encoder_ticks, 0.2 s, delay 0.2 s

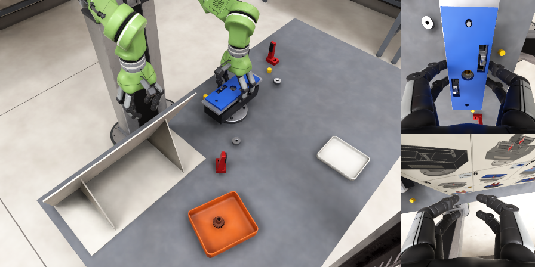R joints 16 -39 96 49 129 135 -149, 426 -299 188, 0 0 -100, -14 -99 0, 31, tips 18 -23 146, 18 24 146, -18 24 146, -18 -24 147. L joints -25 7 36 62 132 132 157, 506 -1 107, 1 -1 -100, -100 -1 -1, 69, tips 19 42 146, 18 -43 146, -18 -43 146, -18 42 145. Torso joints 844. Base. Camera 949 -594 828, -43 43 -80, 70 71 1
2235,1609,3139,2607,3520,3589,356,31,18,-23,146,18,24,146,-18,24,146,-18,-24,147,1764,2128,2455,2756,3551,3546,3839,69,19,42,146,18,-43,146,-18,-43,146,-18,42,145,844,0,0,2048

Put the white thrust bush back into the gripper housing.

2235,1607,3139,2609,3520,3589,356,31,18,-23,146,18,24,146,-18,24,146,-18,-23,147,1764,2130,2441,2756,3562,3529,3850,54,19,3,136,17,13,124,-19,13,124,-19,-11,122,844,0,0,2048
